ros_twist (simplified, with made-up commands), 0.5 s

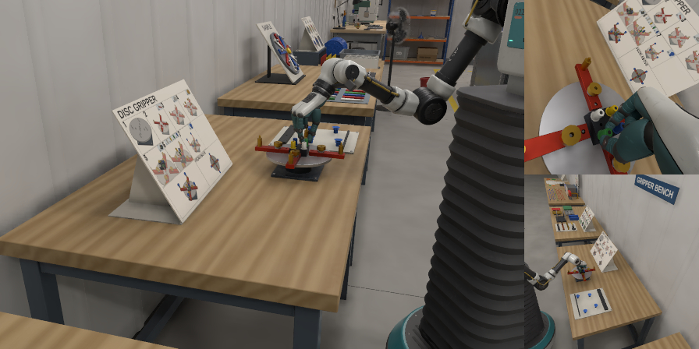R 531 -270 921, 1 1 -100, 98 22 2, 1, tips 16 35 124, 16 57 125, 7 45 63, -10 43 56, -22 42 51. Base. Camera 1010 991 1327, -25 -90 -36, -97 26 1

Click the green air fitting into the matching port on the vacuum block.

twist: {linear: {x: -0.003, y: 0.001, z: -0.023}, angular: {x: -0.01, y: 0.01, z: 0.00}}
gripper: {position: 0.000}
thumb: {thumb_x: 0.000, thumb_y: 0.000, thumb_z: 0.000}
index: {index_x: 0.000, index_y: 0.000, index_z: 0.000}
middle: {middle_x: 0.000, middle_y: 0.000, middle_z: 0.000}
ring: {ring_x: 0.000, ring_y: 0.000, ring_z: 0.000}
little: {little_x: 0.000, little_y: 0.000, little_z: 0.000}
cmd_vel: {linear: {x: 0.000, y: 0.000}, angular: {z: 0.000}}
